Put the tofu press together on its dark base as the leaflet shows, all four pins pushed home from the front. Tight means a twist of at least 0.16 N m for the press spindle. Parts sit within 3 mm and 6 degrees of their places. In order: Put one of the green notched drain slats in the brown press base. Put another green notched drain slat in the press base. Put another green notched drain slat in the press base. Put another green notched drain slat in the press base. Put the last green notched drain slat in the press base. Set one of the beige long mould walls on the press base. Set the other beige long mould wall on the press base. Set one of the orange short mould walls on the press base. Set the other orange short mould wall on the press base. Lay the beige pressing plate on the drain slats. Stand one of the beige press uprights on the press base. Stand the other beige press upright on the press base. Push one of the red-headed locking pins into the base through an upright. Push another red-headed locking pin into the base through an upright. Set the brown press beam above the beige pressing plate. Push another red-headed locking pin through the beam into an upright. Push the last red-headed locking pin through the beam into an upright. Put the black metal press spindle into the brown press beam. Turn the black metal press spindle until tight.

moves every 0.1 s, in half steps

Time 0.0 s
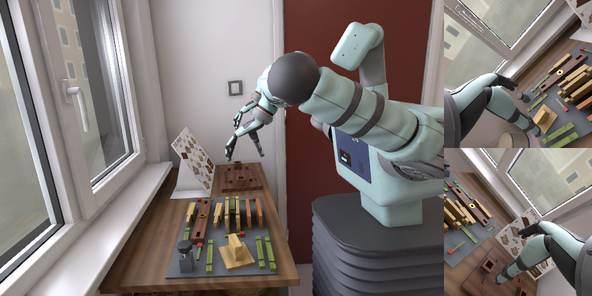C515 R525559548500600500400500496081t513490603i518589604m503590605e618531564 L514561449500600500600500504081t513510603i518411604m503410605e533505375

R504496498 L504498498
R504490498e505476496 L504492498e508484503
R504476498e512436488 L504476498e525452506
R505460497501500502500e514408482 L505458497501500502500e535430508
R507448497e510402484 L507448497e537426507
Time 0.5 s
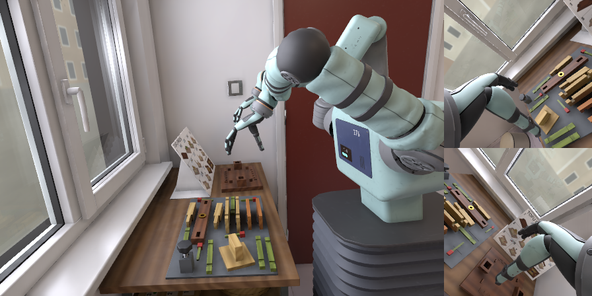C515 R525553548500600500400500497081t513490603i518589604m503590605e621519561 L514555449499600500600501504081t513510603i518411604m503410605e538495376

R505448497e503412488 L505448497e530432508
R501454497e500424491 L501454497e523442507
R499458498e499434494 L499458498e521448506
R499464498e498440496 L499464498e517452507
R499462498e498440496 L499464498e515452508
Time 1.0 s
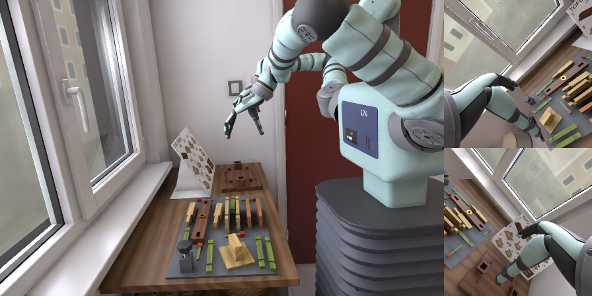C515 R525541548500600500400500497081t513490603i518589604m503590605e622498559 L514543449500600500600500504081t513510603i518411604m503410605e545478378

R501460497e497436495 L501460497e517450507
R503466496500500500500e495438494 L503466496e513454509
R501480497e493450495 L503482496e510466511
Re496474495 L501496497e504486509
Le501500506
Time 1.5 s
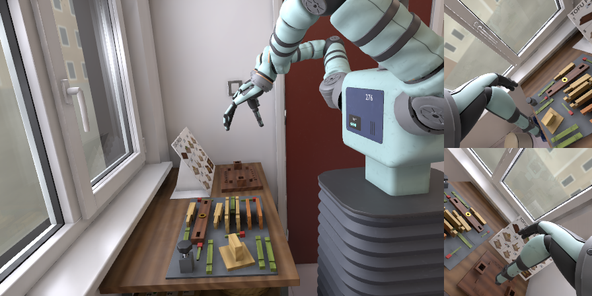C515 R525536548500600500400500496081t513490603i518589604m503590605e620484557 L514538449500600500600500504081t513510603i518411604m503410605e548468380

hold
L501494497
L503494496500500500500
B499500504
B497500515
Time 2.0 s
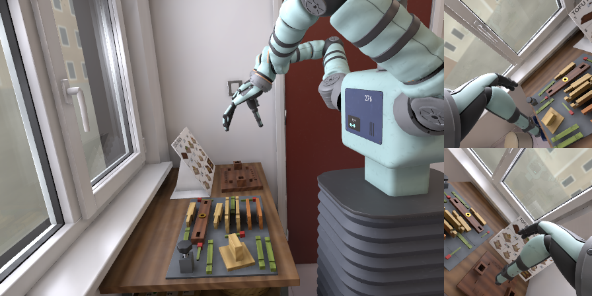C515 R524536547500600500400500495081t513490603i518589604m503590605e620484557 L514538448500600500600500505081t513510603i518411604m503410605e549468379

L504496498 B495500530
B493500545
R503496497 B491500556
B489501564
B488501567
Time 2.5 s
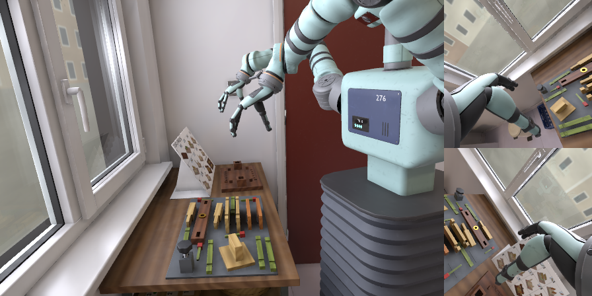C515 R508536526500600500403500476081t513490603i518589604m503590605e603484556 L519538428500600500597500525081t513510603i518411604m503410605e565468369

B489500566
B490500560
B491500551
B493500538
B496500523
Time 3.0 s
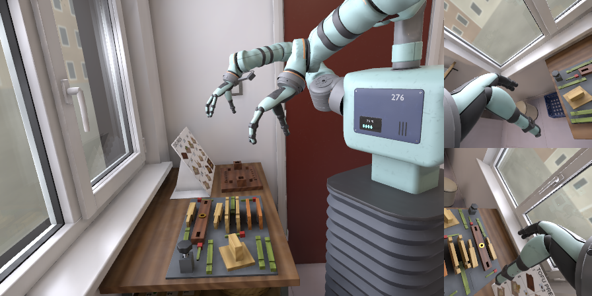C515 R498536505500600500410500457081t513490603i518589604m503590605e583484552 L527538410500600500590500543081t513510603i518411604m503410605e585468360

hold
hold
hold
hold
hold
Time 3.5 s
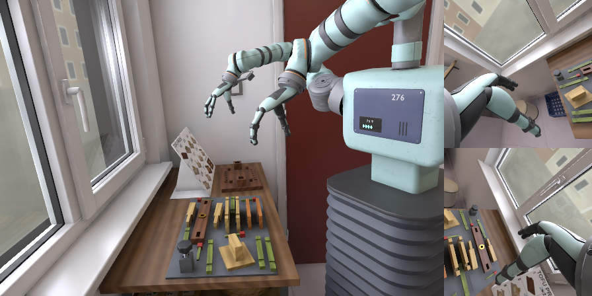C515 R498536504500600500410500457081t513490603i518589604m503590605e582484551 L527538409500600500590500543081t513510603i518411604m503410605e587468360

hold
E488498
E461495
E428491
E401488
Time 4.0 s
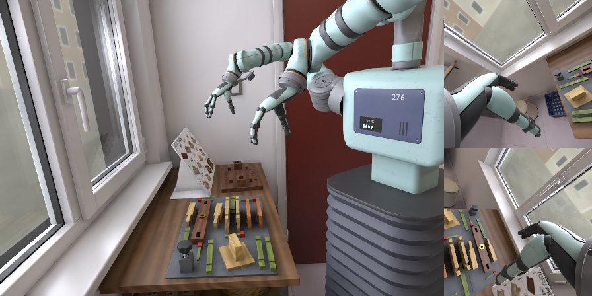C515 R498536504500600500410500457081t513490603i518589604m503590605e582484551 L527538409500600500590500543081t513510603i518411604m503410605e587468360

E391486
E400487
E428491
hold
hold
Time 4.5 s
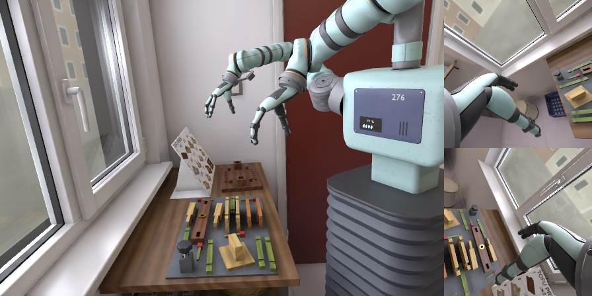C515 R498536504500600500410500457081t513490603i518589604m503590605e582484551 L527538409500600500590500543081t513510603i518411604m503410605e587468360

hold
hold
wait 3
R503498498
R501504489504496499500
R499514476508488497500
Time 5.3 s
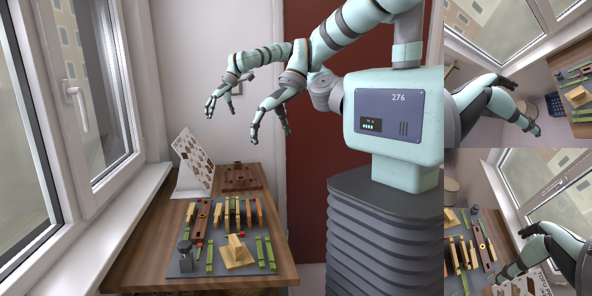C515 R498537503501600502411502454081t513490603i518589604m503590605e580484551 L527538409500600500590500543081t513510603i518411604m503410605e587468360

R496528463512482496500
R495542448516476495500
R497552436518470493500e420530492
R498560427515468493500e412544488
R502566422512468496500
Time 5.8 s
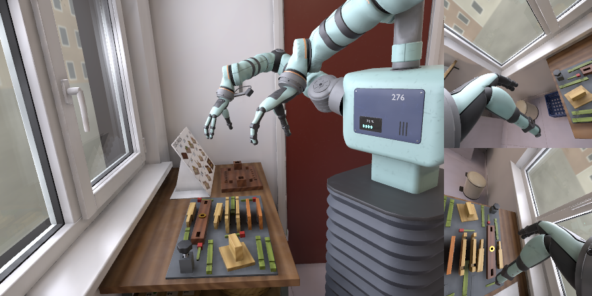C515 R496552487505598518426515434081t513490603i518589604m503590605e561492550 L527538409500600500590500543081t513510603i518411604m503410605e587468360

R506568418507468499500e413592490
R506566421500474503500e424614489
R506562434491484505500e447640494
R503556449485496507500e472654494
R496550473482510509500e501658494
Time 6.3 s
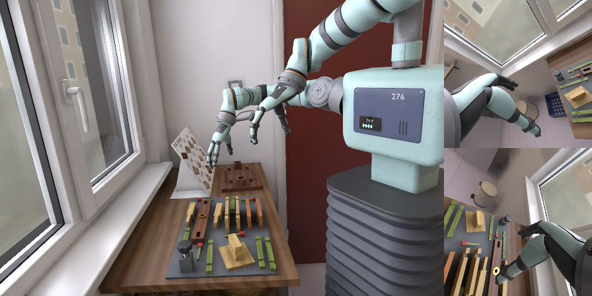C515 R496570469499599513437509423081t513490603i518589604m503590605e543526547 L527538409500600500590500543081t513510603i518411604m503410605e587468360

R493548501479524509500e531662494
R488544533479538506500e559654491
R490548564484548502500e580640488
R497554589490554500500e593622485
R506560607495558497500e599600483
